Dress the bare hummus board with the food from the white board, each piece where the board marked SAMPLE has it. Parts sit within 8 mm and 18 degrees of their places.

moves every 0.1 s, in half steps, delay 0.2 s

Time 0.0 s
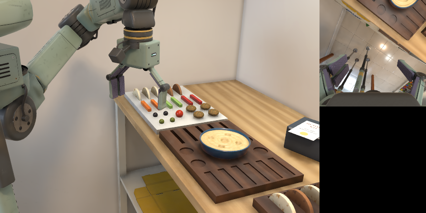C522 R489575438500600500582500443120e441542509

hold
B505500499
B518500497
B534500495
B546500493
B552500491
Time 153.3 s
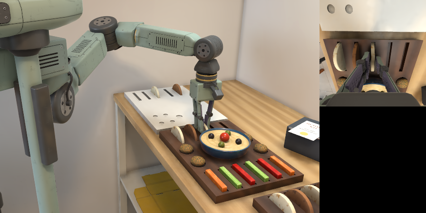C522 R536617499500600500593500538017e455554539

R500484500
R500464500
R500434500
R499416506e496484495
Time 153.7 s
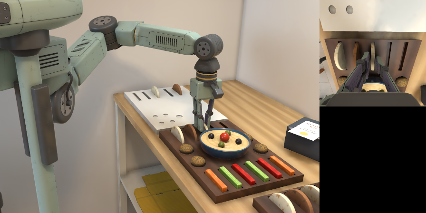C522 R536613499500600500593500538017e455552538

R493426538e486508508
R489454575500500500503
R484476598
R481488606
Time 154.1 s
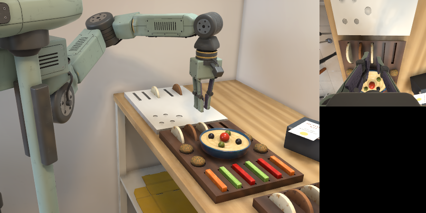C522 R535599507500600500593500538017e451551539

R481494606
R482498604
R482500604
R483500607
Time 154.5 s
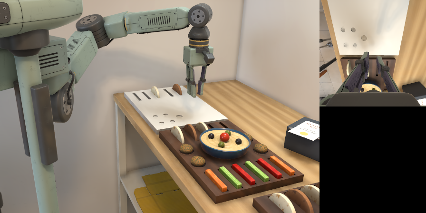C522 R531597529500600500593500538020e443554542

R481500606
R480502608
R483502603
R484502605
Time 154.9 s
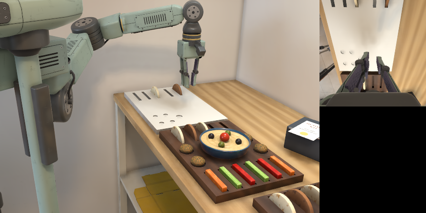C522 R527597552500600500593500538020e439556543

R484504605502502501500
R482508604
R483518603
R486528599
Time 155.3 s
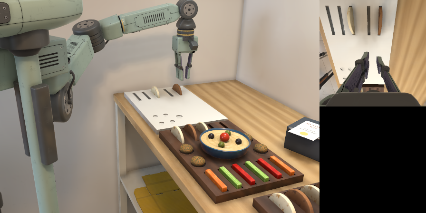C522 R523598575500600499593501537020e442558543

R490538585
R489546571
R495540542
R500530519
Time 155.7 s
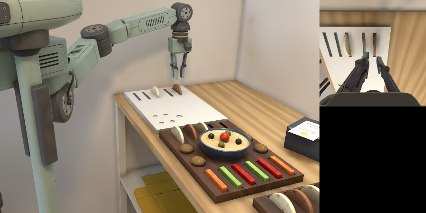C522 R520605594500600499593501537020e448562543

R501516506
hold
hold
hold
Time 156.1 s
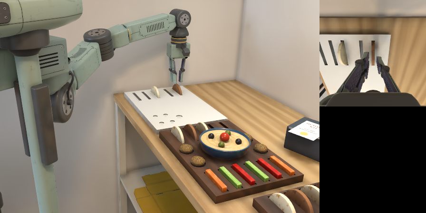C522 R519609597500600500593500537020e448564544

hold
R503516499
R503532499
R500536500
R498530499
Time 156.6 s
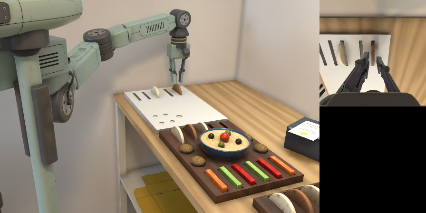C522 R520611597500600500593500537020e448566544

R500520500
R500510500
R500504500
hold
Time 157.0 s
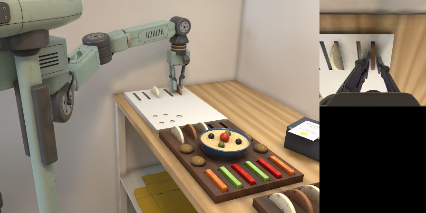C522 R520617597500600500593500537020e447568545

R500500500500500500488
hold
hold
hold
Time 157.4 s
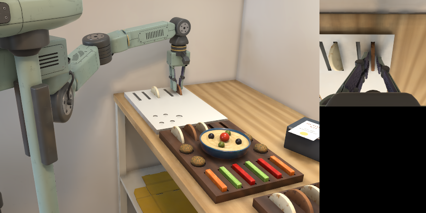C522 R520617597500600500593500537017e447568545

hold
hold
R500484500
R500466500
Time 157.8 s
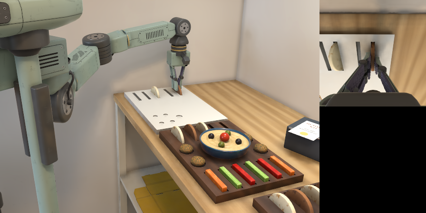C522 R520617597500600500593500537008e447568545

R500438500
R503422492
R512434458
R523460420
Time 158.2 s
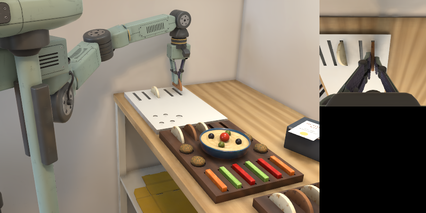C522 R520606596500600500593500537008e449562543

R528480402
R529490400
R530496399
R529498400
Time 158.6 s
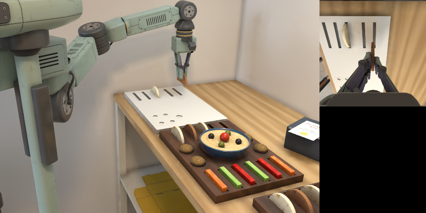C522 R525599577500600501593500537008e444558543

R528498397
R529500396
R529502400
R530502399
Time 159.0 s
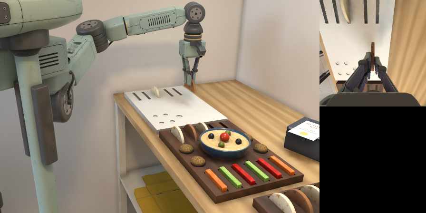C522 R531599558500600501593500537008e444557543

R530500399
R531500397
R529504400
R529510400
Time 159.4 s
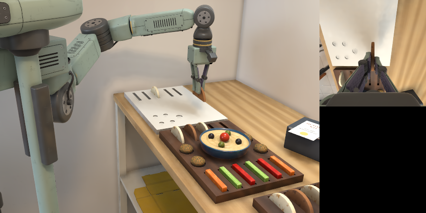C522 R537599536500600501593500537008e448556541

R529518400
R527526404
R523536418
R518544436
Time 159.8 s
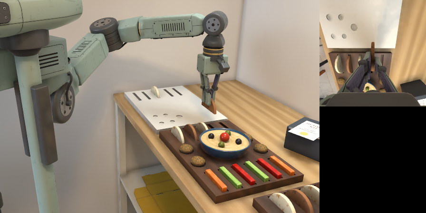C522 R544603512500600501593500537008e459555538

R513540461
R504530482
R500516496
hold
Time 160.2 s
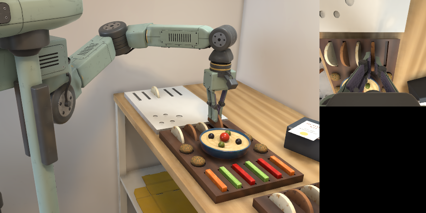C522 R547610503499600501593500537008e463557537

hold
hold
R500504500
R502508501
R502512501
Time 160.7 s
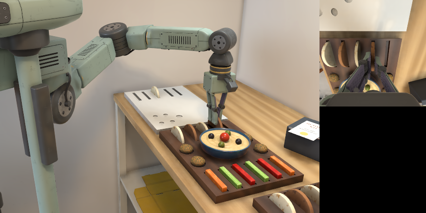C522 R547612503500600500593500537008e464558537

R500512500
R498512499
R500512500
R500512500
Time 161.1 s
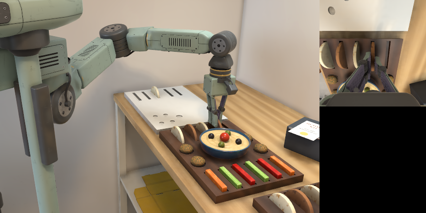C522 R547615503500600500593500537008e464560537

R500510500
hold
hold
hold
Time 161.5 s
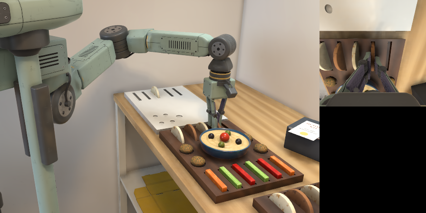C522 R547617503500600500593500537008e464560538

R500500500500500500509
hold
hold
hold
hold
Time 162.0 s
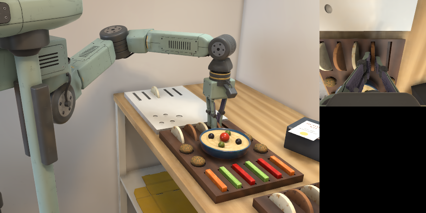C522 R547617503500600500593500537017e464560538

hold
hold
hold
R500484500
R500464500
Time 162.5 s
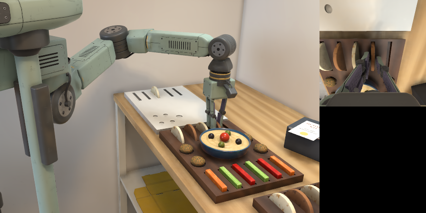C522 R547617503500600500593500537017e464560538

R500436500
R497420505
R482428533
R463452564500500500503
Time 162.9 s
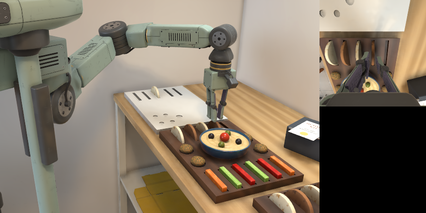C522 R546604503500600500593500537017e463555536

R450476584
R446488591
R445494593
R446498591
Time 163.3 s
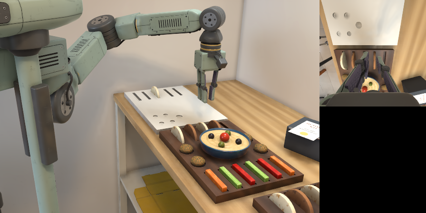C522 R537597519500600500593500537020e450553540

R447500589
R445500593
R445500593
R446500591
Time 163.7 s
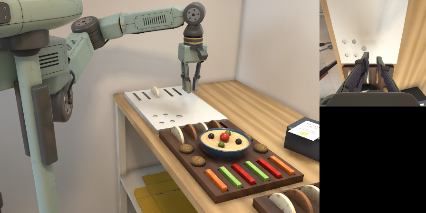C522 R525597539500600500593500537020e437555543

R445500593
R446500591
R445504593e459500498
R446510591e465488495
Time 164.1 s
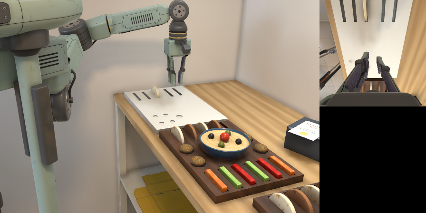C522 R513597559500600500593500537020e427557544

R448516588e472496497
R450524584
R455538576
R464546562
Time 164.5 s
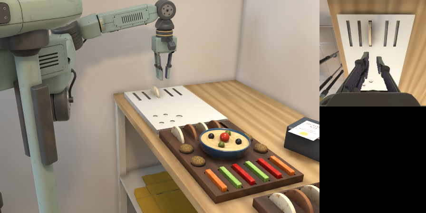C522 R502600578500600500593500537020e420558544

R477542537
R489530517
R498516503
hold
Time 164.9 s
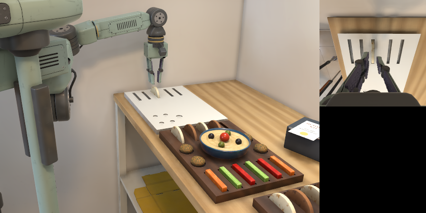C522 R496608587500600500593500537020e418562545

hold
hold
R501516498
R501532498
R502538501
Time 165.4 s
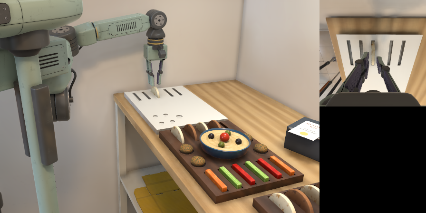C522 R496609587500600500593500537020e418563545

R502530501
R500520500
R498512499
hold
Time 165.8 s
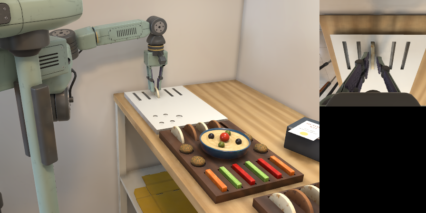C522 R497617587500600500593500537020e417566545

hold
hold
R501500503500500500488
hold
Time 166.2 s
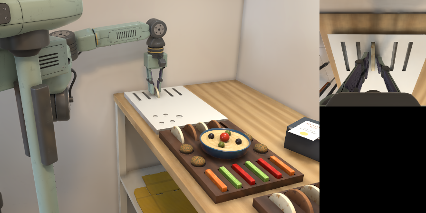C522 R496618587500600500593500537020e417567545

R500500500
hold
hold
hold
